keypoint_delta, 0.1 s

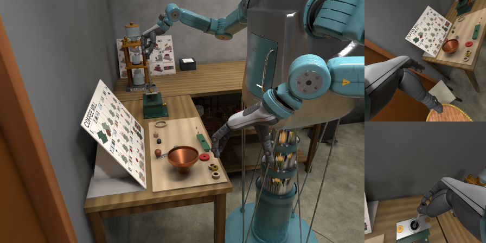R -187 271 1285, -22 90 -38, -86 0 51, 4, tips 16 33 125, 16 60 126, 6 44 67. L 122 347 499, 0 100 0, 93 0 -36, 96, tips 15 12 123, 21 -106 124, 4 -106 125. Base. Camera 588, -2 46 89, 100 5 0

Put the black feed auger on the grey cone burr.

R501525498495500504503500499t501505499i501495499m500500500 B500500500
